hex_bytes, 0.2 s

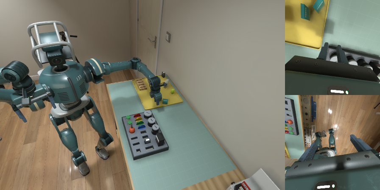R -438 530 477, 0 100 0, -73 0 -68, 110. L 130 856 893, 14 99 5, 33 0 -94, 28. Base. Camera 984, 2 66 75, 100 -2 0

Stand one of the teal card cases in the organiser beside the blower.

80080080080080080000094161787080476B807BDF800800800
